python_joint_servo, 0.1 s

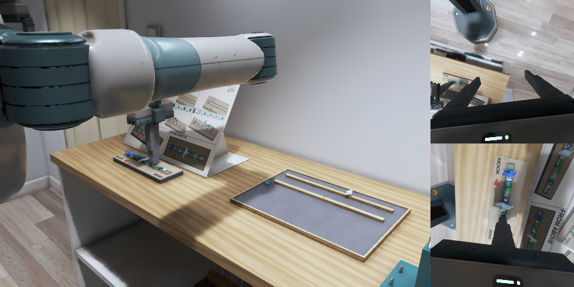R joints 88 26 -99 101 -94 81 10, 588 -80 40, 0 0 -100, 91 -41 0, 0. L joints 114 54 -90 115 -69 101 -116, 500 286 304, 0 0 -100, 0 100 0, 128. Torso joints 707. Base. Camera -302 -592 456, 88 32 -34, 34 -94 -1
right.servo_j([1.537, 0.446, -1.719, 1.756, -1.636, 1.410, 0.169])
right.gripper.move(0.000)
left.servo_j([1.993, 0.938, -1.573, 2.013, -1.197, 1.766, -2.030])
left.gripper.move(0.128)
torso.move(0.707)
base.move(0.000, 0.000, 0.000)

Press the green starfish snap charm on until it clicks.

right.servo_j([1.518, 0.443, -1.730, 1.741, -1.647, 1.398, 0.160])
left.servo_j([1.991, 0.934, -1.574, 2.002, -1.199, 1.767, -2.037])
torso.move(0.705)
